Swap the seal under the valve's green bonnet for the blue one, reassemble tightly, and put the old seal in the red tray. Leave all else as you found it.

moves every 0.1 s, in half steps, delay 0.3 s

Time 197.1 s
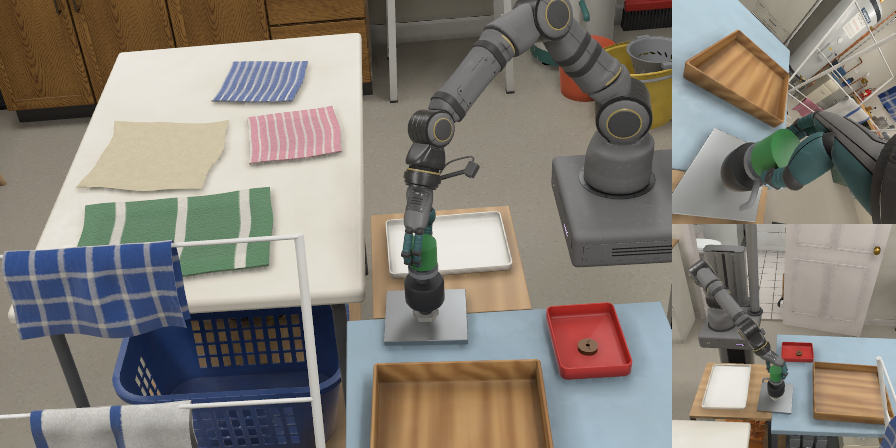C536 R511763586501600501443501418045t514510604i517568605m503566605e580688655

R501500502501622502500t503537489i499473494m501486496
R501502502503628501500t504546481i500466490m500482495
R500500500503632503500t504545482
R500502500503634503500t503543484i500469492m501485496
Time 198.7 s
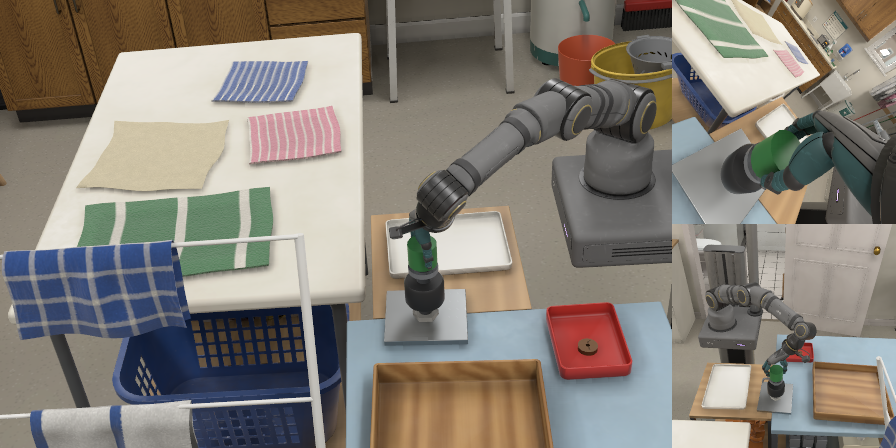C536 R512764586500600500483500599049t511507605i518569605m504567606e575715616

Rt500497500i500504500
Rt500501501i500499500
Ri500499500
Rt500502500
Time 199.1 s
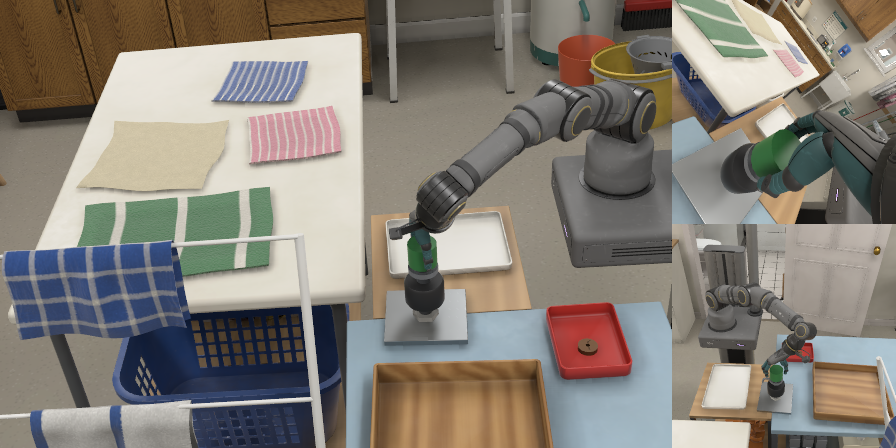C536 R512764586500600500483500599062t513501604i518576606m504574606e575715616

hold
Rt500501500
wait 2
R499498503500460500500
R499498503500418500500e546406539
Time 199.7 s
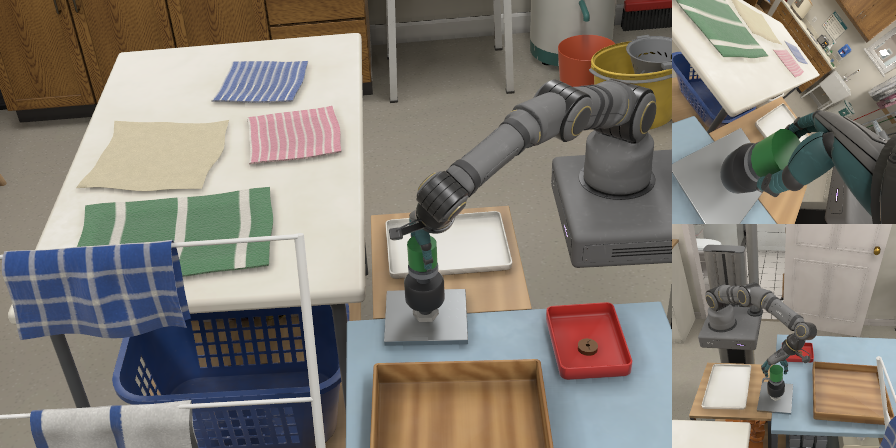C536 R512764586500600500483500599060t513503605i518575606m504575606e575715616

R501496502500384500500
R503496503500372500500
R503498501500368500500
R503500501500366500500
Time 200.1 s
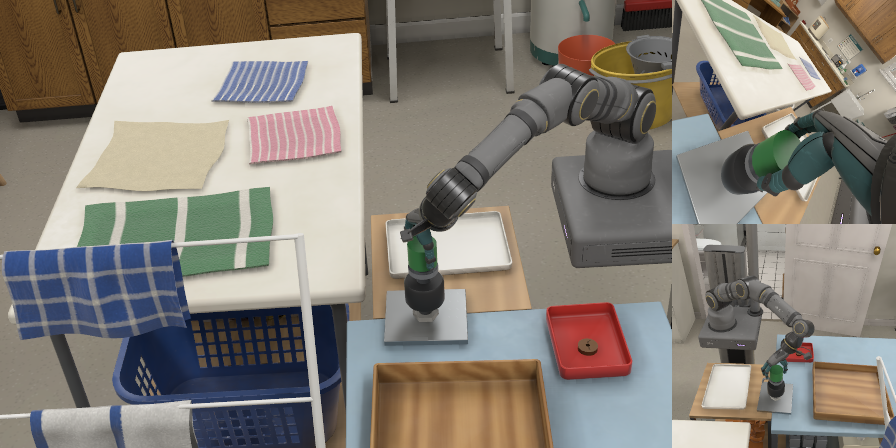C536 R511764586500600500450500587060t513503605i518575606m504575606e581703621

R501500502500366500500
R501500502498368501500
R501500502498372501500
R501498502498378501500
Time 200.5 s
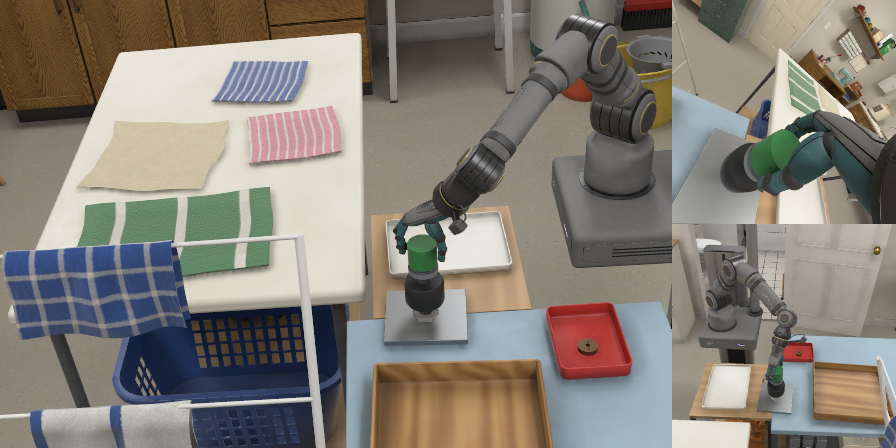C536 R512763586501600500407500537060t513503605i518575606m504575606e587692631

R497498503498382501500
R494498502498384501500
R494498500498382501500
R494494500496378499500
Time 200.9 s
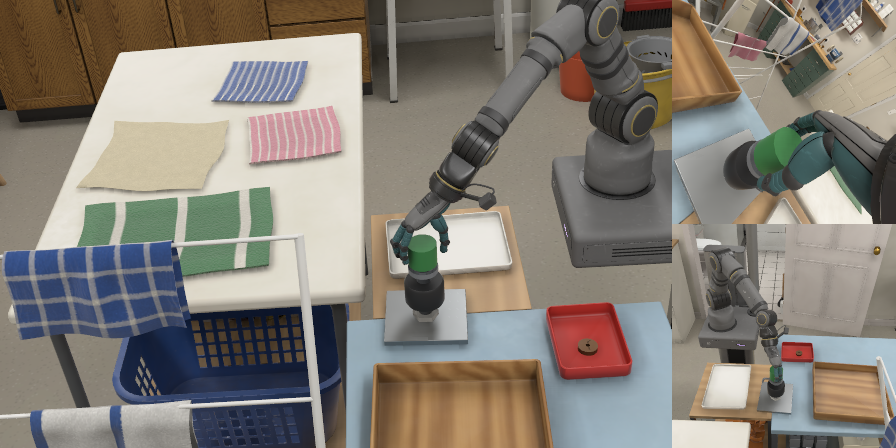C536 R512764586501600501410502457060t513503605i518575606m504575606e589685646

R496492499496372499500
R496490499493368498500
R496490501495366498500
R496494501495366498500
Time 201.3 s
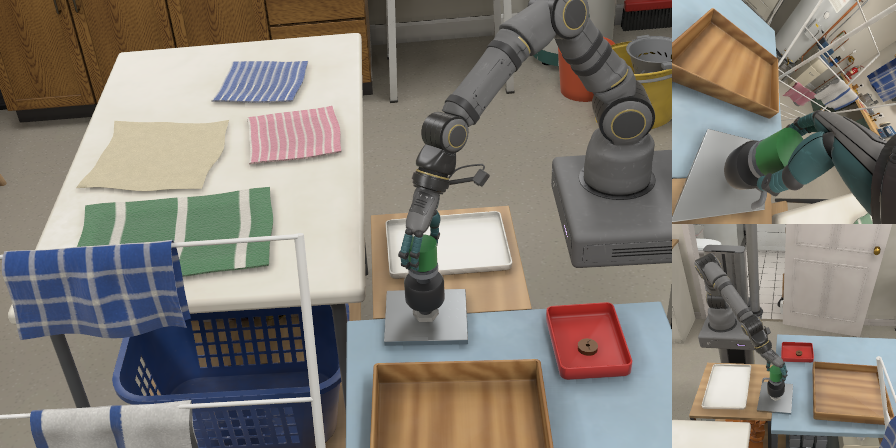C536 R512764586500600503458502409060t513503605i518575606m504575606e575691659

R497498503497368497500
R499502503499376498500
R501502502499386498500
R503502503500420500500
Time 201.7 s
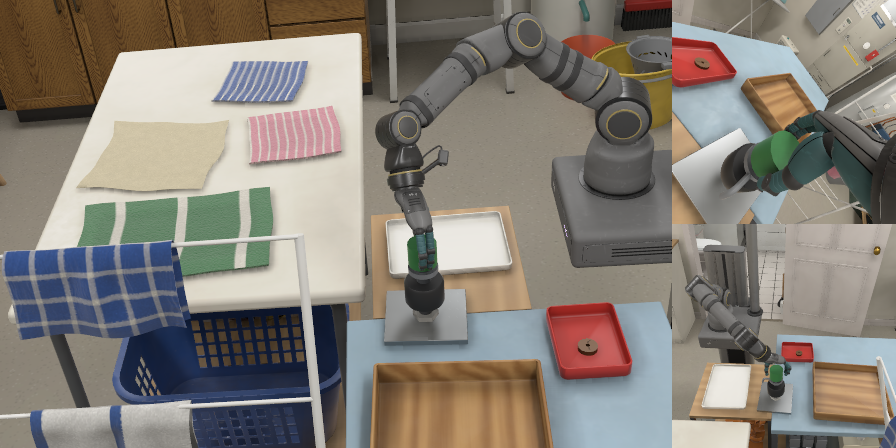C536 R511763585499600500534500406060t513503605i518575606m504575606e559708660

R503502503502456499500
R504500505502484499500
Rt500501500i500499500m500498500
R501498502t500507500i500493500m500492500
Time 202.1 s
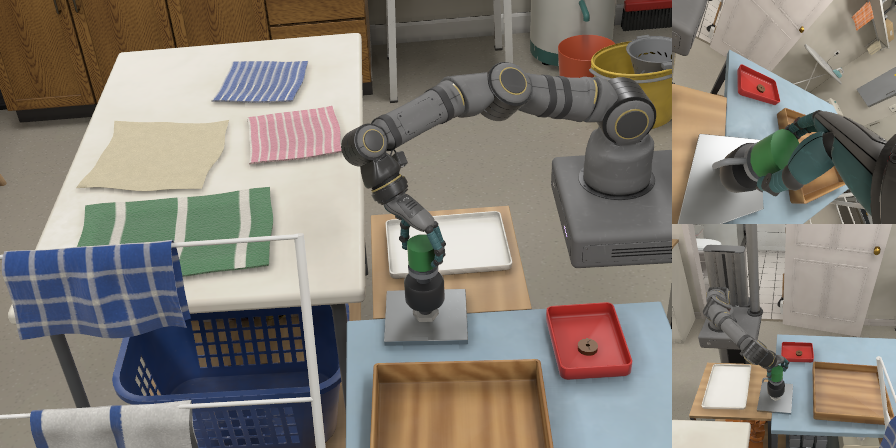C536 R511763585500600499576500435059t513503605i518575606m504575606e554722645

Rt500511500i500489500m500489500
Rt500504500i500498500m500499500
Rt501520497i500489498m500495498
Rt503538489i499477495m500488497
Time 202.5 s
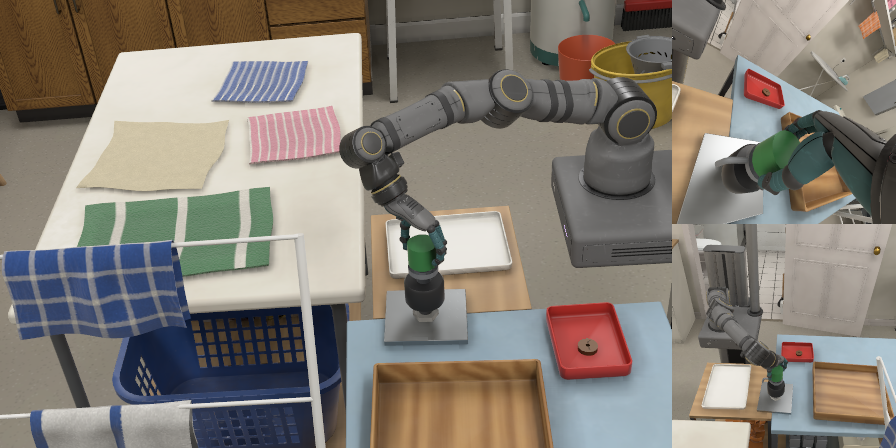C536 R512763586500600500577500437048t513509605i518569606m504569606e554723643

R501498502500504500500t505548480i499468491m500482495
R500498500500532500500i499469491
R500498500500566500500t506547478i499467489m500480494
R501498502498598501500t505543483i499470492m501483496e526412616
R501498502498618501500t502536488i500475494m501486497
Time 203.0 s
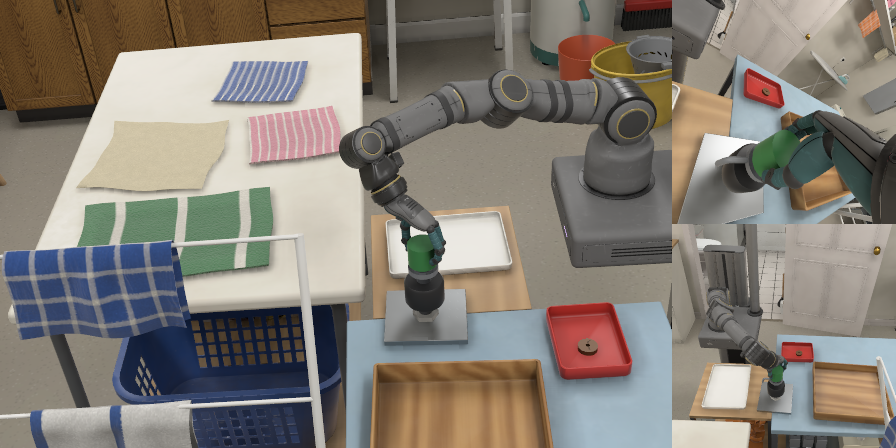C536 R512763586500600500574500433043t513512605i518568605m503567605e554722645

R501498502498628501500t500529492i501480496m501489498
R501500502499632498500t499521496i500485498m501492499
R501500502499634498500t499514498i500490499m500494499
R501502502500634500500t499511498i500493499m500495499
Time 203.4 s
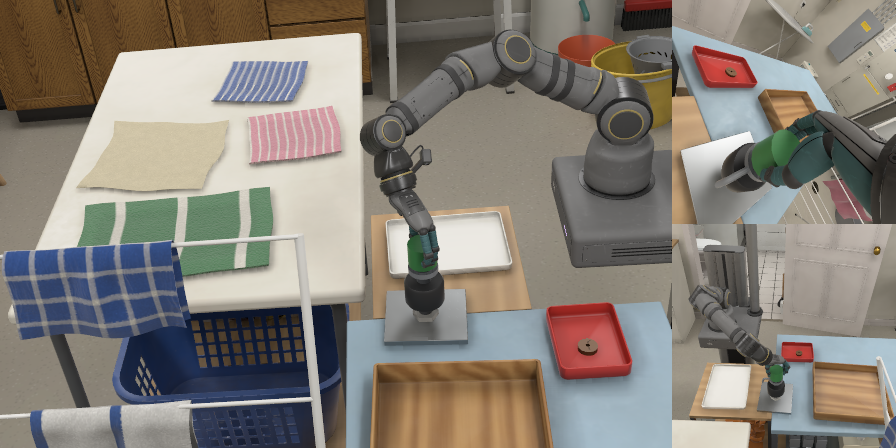C536 R511763585500600501522501403044t514511605i518568605m503567605e561706662

R499502504500632500500t500509499i499495500m500496499
R499502504498626501500t502513498i499492499m500495499
R499500504498620501500t503523496i499485498m501491498
R499498503498616501500t504536489i499475494m501485496
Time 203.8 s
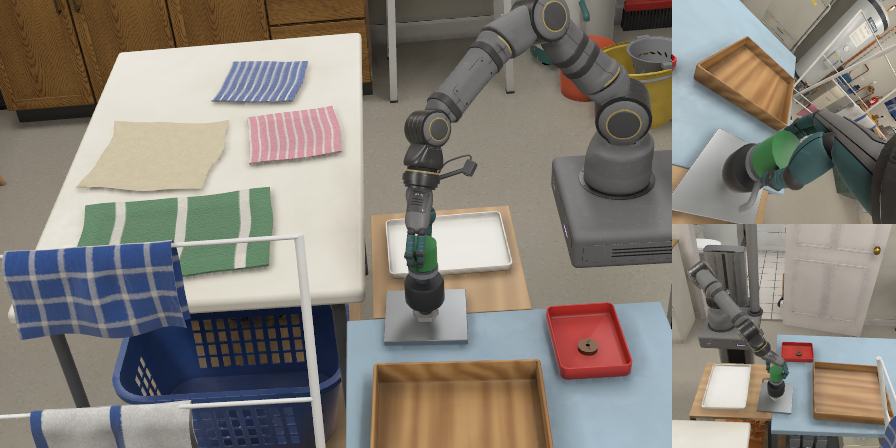C536 R512764585501600501448502414045t511510604i518568605m503568605e577690658

R499498503501618502500t506546481i499468490m501481494
R499498503501622502500t506544482m500481495
R499498503503628503500t505542484i498470491m500482495
R499498503503632503500t505537487i498474493m500484496
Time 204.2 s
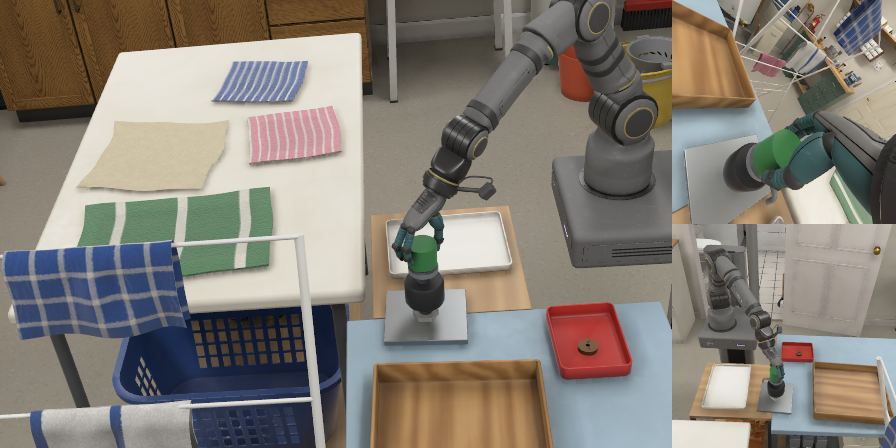C536 R512764586502600499406502466043t512512604i519568605m504568605e590685645

R499498503505634502500t504531491i498478495m501488497
R499498504503636501500t502524495i499484498m501491499
R499498504503634501500t501517497i499489499m501494499
R499498504502630499500t500513498i499492499m500495499
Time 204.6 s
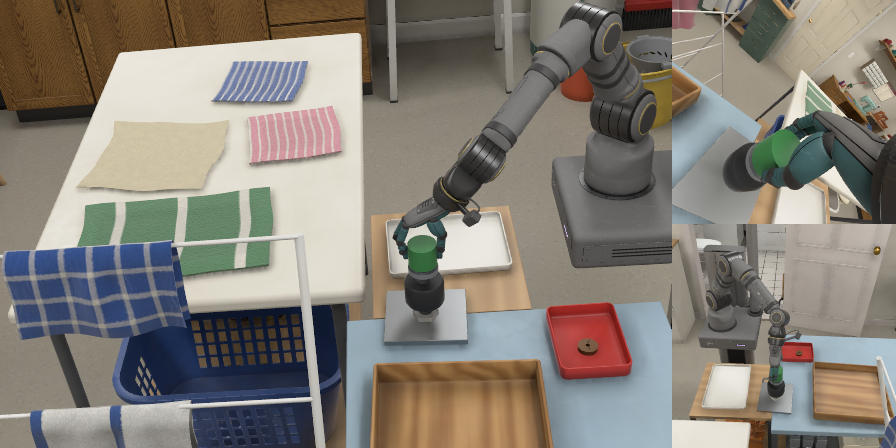C536 R512764586501600499408501539043t513511605i518567605m503567605e589691632

R499500503502622499500t500510499i499495499m500497499
R501500502500594500500t500505500i500497500m500498500
R501500502500556500500t501501500i500501500m501500500
Rt502500500i500501500m500501500
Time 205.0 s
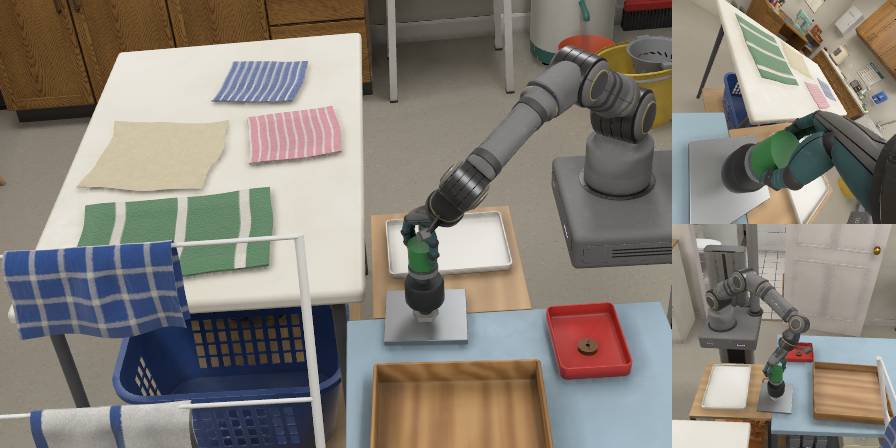C536 R511764586500600500460500592045t512509604i518567605m503566605e579707619

Rt502500500i500502500m500502500
R501498502500502500500t501499500i500502500m500502500
Rt501497500i500503500m500503500
Rt501492500i500508500m500508500
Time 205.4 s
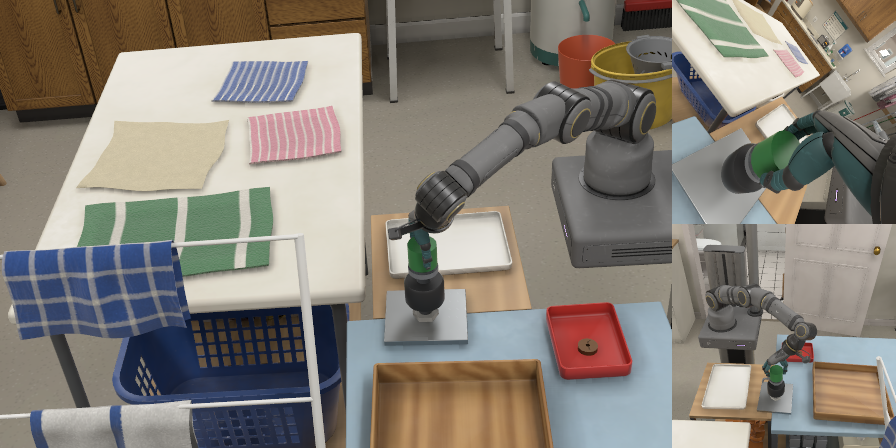C536 R512764586500600500483500599049t512508604i518569605m504568606e575716616

Rt500494500i500506500m500506500
Rt500498500i500502500
R499500503
Rt500502500
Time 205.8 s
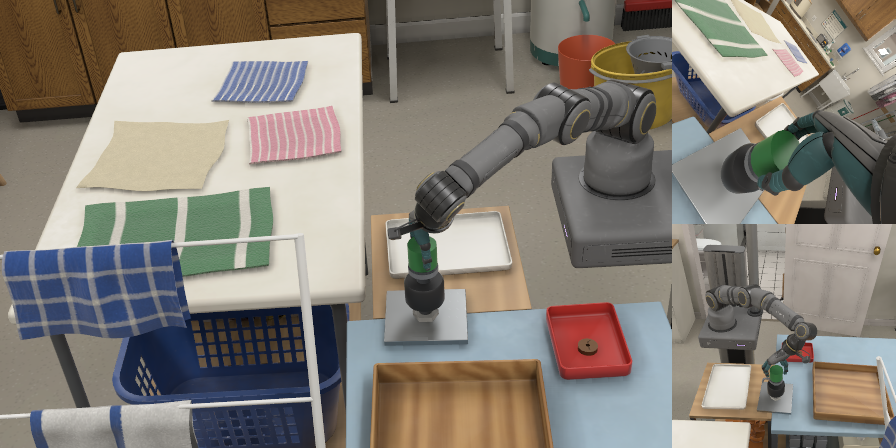C536 R512763586500600500484500599061t513502605i518576605m504575606e575716616

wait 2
R501498502500462500500
R501498502500422500500
R503498501500388500500
R503498503500374500500
R503500501500368500500
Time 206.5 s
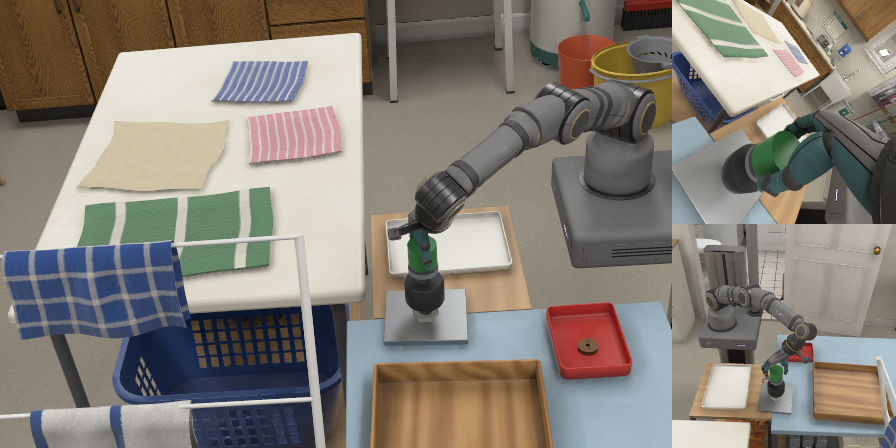C536 R511764586500600500474500597060t513503604i518575605m504575606e578710617

R503500501500366500500
R503500501498366501500
R503500501498366501500
R501500502498372501500
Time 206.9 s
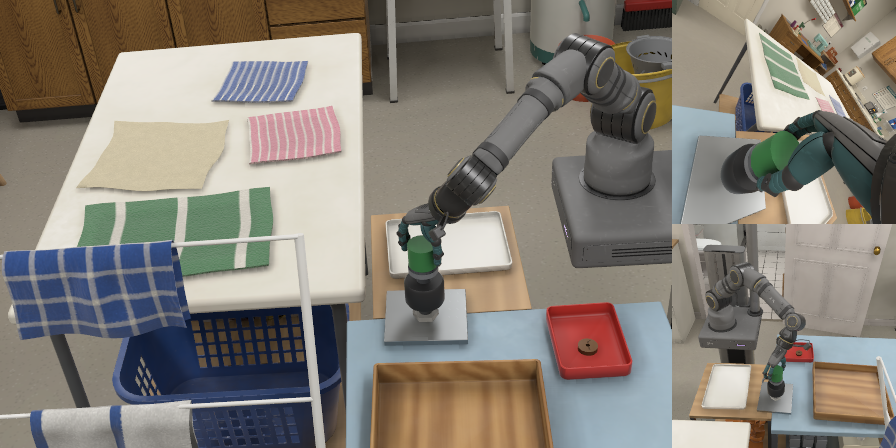C536 R511763586501600500417500556060t513503605i518575605m504575606e588692629

R501500502498378501500
R499500503498382501500
R497498503498386501500e446504581
R494498502498388501500
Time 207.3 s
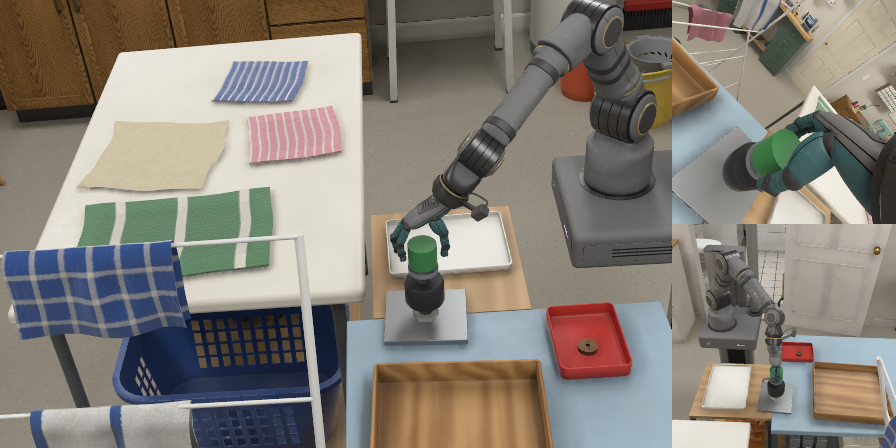C536 R512764586501600500401501483060t513503605i518575605m504575606e591686642

R494496502496382501500
R494494500496374499500
R494490500493368498500
R494490502495366498500
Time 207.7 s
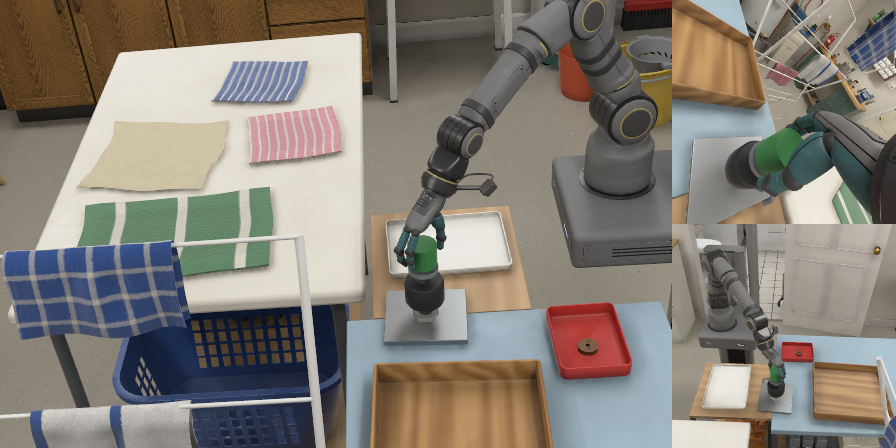C536 R512765586500600503433502426060t513503605i518575605m504575606e581688655

R497494503495366498500
R498498505497368497500
R499500504499374496500
R499502503499382498500
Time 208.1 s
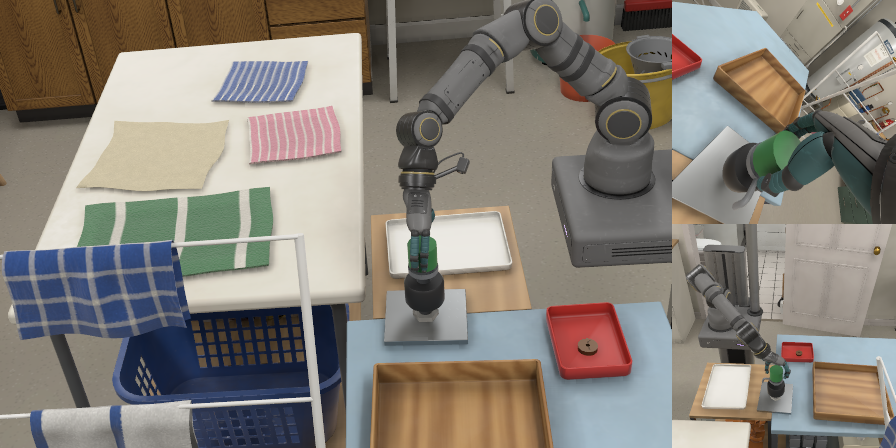C536 R512763585499600501501501400060t513503605i518575605m504575606e563702662

R501502504500412500500
R503504503500450500500
hold
Rt500501500m500499500
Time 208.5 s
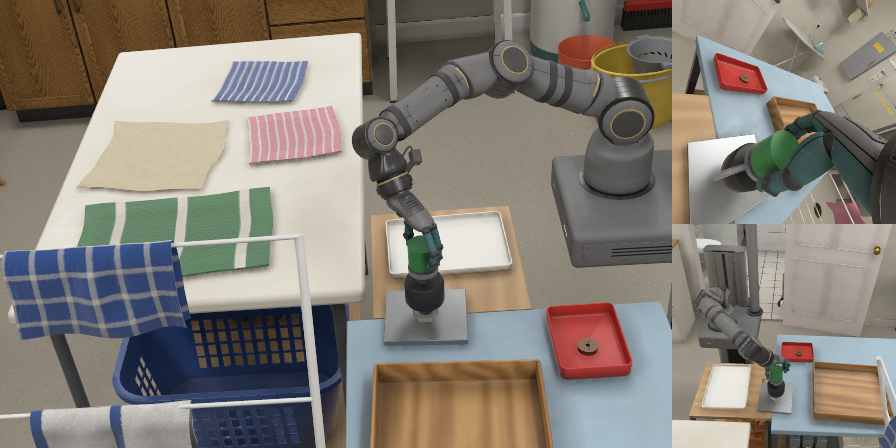C536 R511763585500600499567500426060t513503605i518575605m504575606e554720648

Rt500507500i500494500m500493500
Rt500511500i500489500m500489500
Ri499494500m500497499
Rt501525496i499485498m500493498
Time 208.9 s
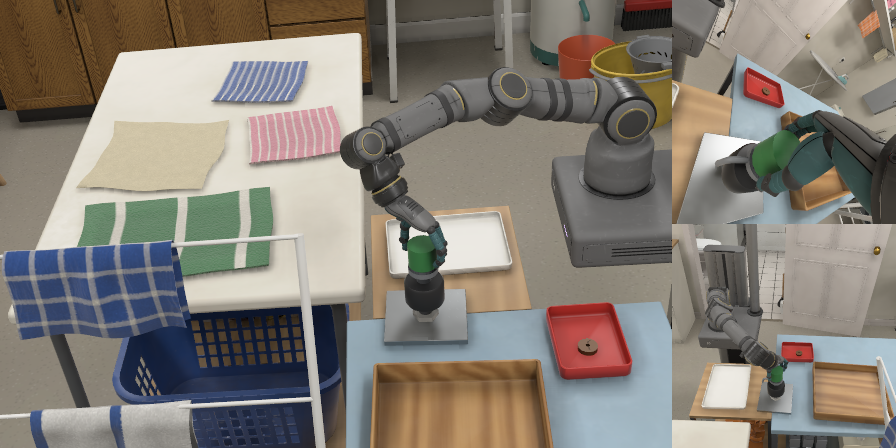C536 R512764586500600499577500436059t513504605i518575605m504575606e554722644

R499498503t503542486i499473493m500487496
Rt505548479i499467490m500483495
R500496500500524500500
R500496500500560500500t505547478i499465488m501481495
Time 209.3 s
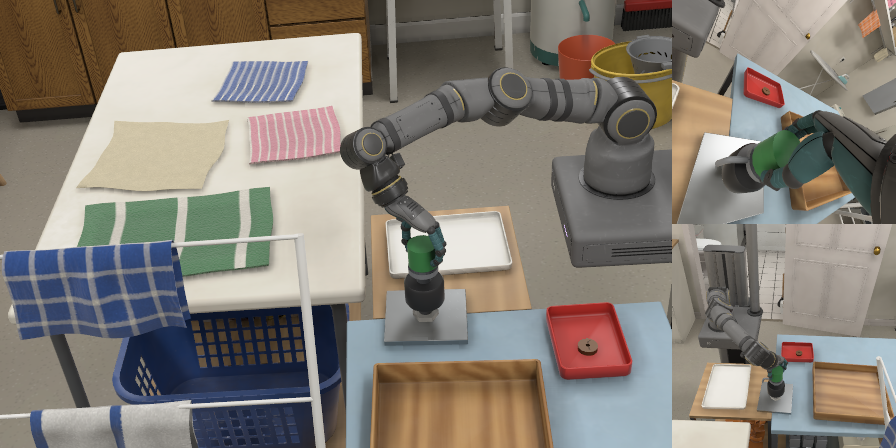C536 R512764586500600500577500436044t513512605i518568605m503569605e554722644

R500496500500594500500t504543483i500469491m501483496
R501498502499616498500t502536487i499474493m501486497
R503498501499626498500t501529492i498479496m500490498
R501498502498632501500t501522496i498485498m500492499
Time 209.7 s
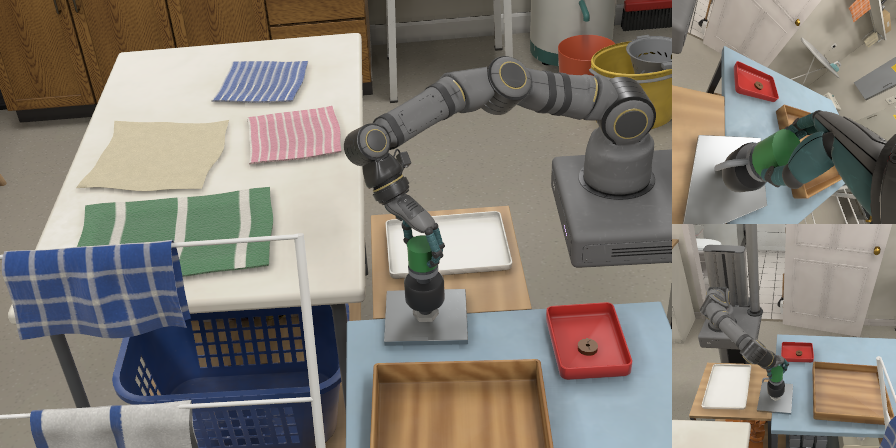C536 R511764585500600500557500418043t513512605i520568605m504567605e555715654

R501500502498634501500t501514498i499490499m500495500
R501502502500634500500t501511498i499493499m500497499
R499502504500632500500t501509499i499494499m500497499
R499502504500626500500t502513498i499491499m500496499
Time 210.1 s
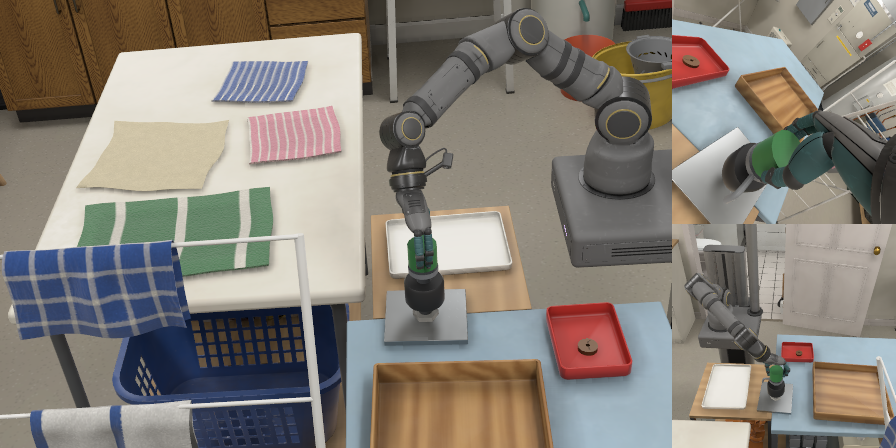C536 R512764585500600501487501401045t512510605i518568605m503568605e568697663

R499498504498620501500t503524496i499483498m500491499
R499498504498616501500t505538487i499473493m501485497
R499498503499616503500t506547479i498465489m501481495
R499498503501622502500t506545480i498466489
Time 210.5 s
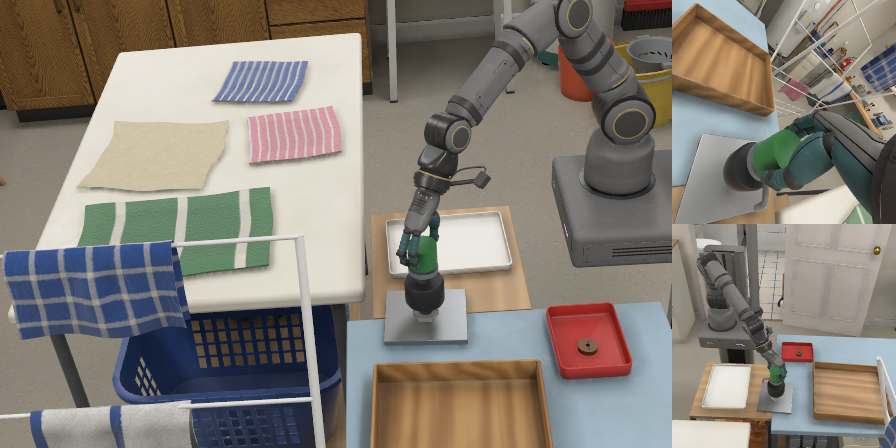C536 R512764586501600501424501435045t512512604i519569605m503568605e585686651

R497498503503628503500t505543482i500467490m501482495
R497498503503632503500t503540485i502471492m502485496
R497498503503634503500t502533489i498475494m501488497
R499498503503634501500t501527493i498481496m500491498
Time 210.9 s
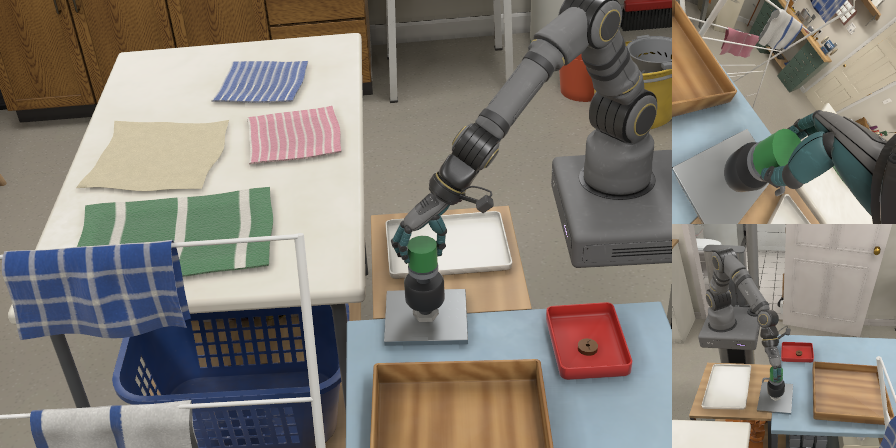C536 R512764586502600499400502498043t514513605i519569605m503567605e591686638

R499498503503634501500t500519496i498487498m500494499
R499498504502630499500t500514498i499491499m500496500
R499498504502626499500t500511499i499493500m501498500
R501498504502604499500t501506500i499496500m500499500
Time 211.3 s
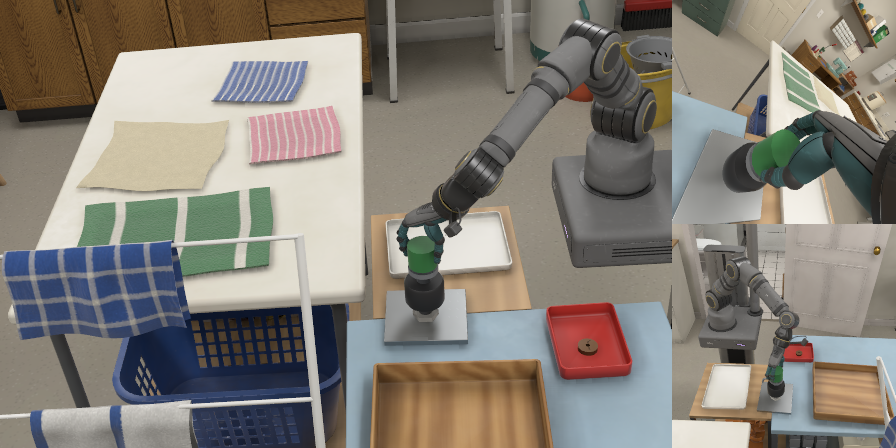C536 R512764586500600499427501568044t513511605i518567605m503567605e586697624

R503498503502564499500t501502500i500500499
Rt501501500i500501500m500501500
Rt501500500i500502500m500502500
R501500502t501499499i500502500m500503499
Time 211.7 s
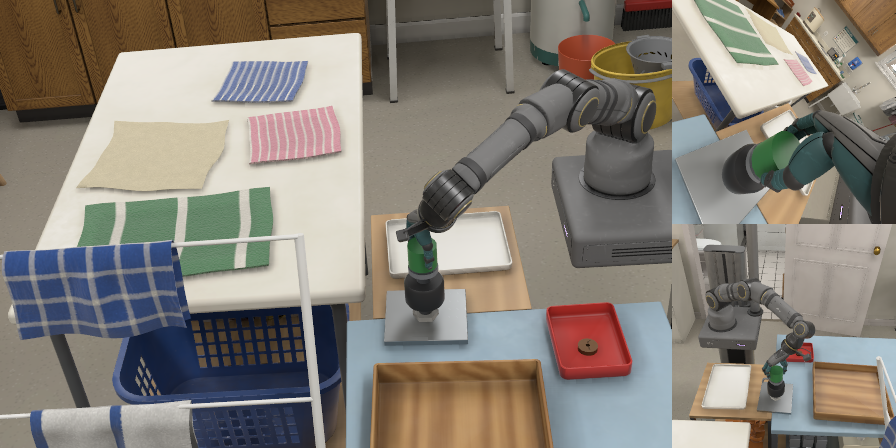C536 R511764586500600500480500598047t512508605i518568605m503567606e576714615

R499500503500502500500t501498500i500503500m500503500
Rt501492499i500508500m500507500
Rt500494500m500507500
Rt500497500i500503500m500503500
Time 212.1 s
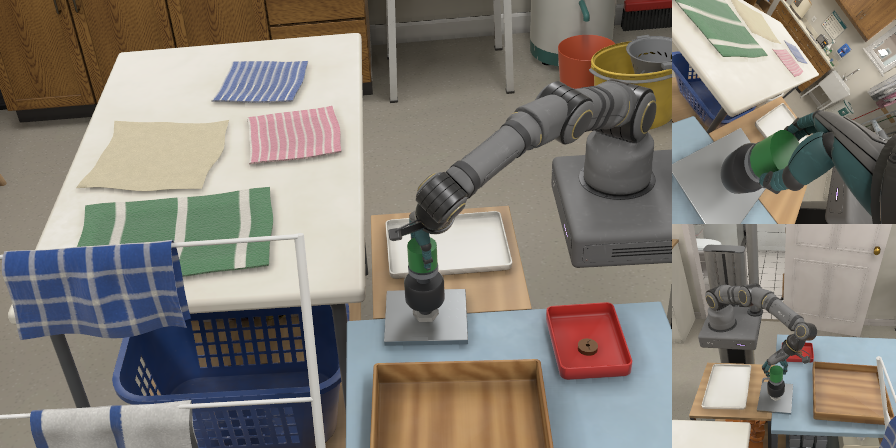C536 R512764586500600500484500599051t513507604i518570605m503570605e575716615

Rt500501500
hold
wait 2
R499500503500460500500
R499500503500422500500e548406534
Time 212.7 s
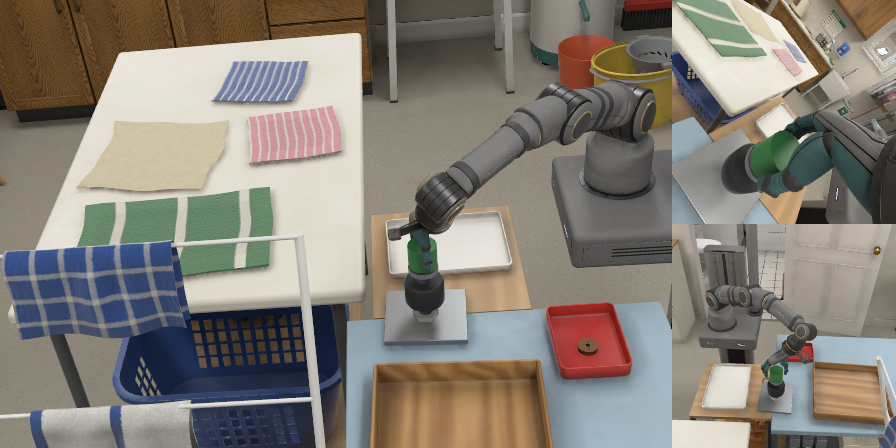C536 R512764586500600500484500599060t513503604i518576605m503575605e575716615

R501498502500388500500
R503498501500374500500
R502498499500368500500
R503500501500366500500
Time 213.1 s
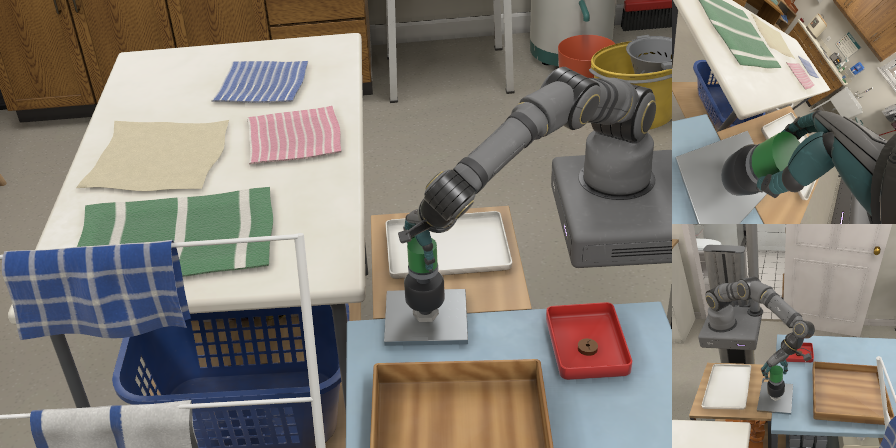C536 R511764586500600500452500588060t513503604i518576605m503575605e581704619

R503500501500366500500
R503500501500366500500
R503500501498372501500
R501500502498376501500
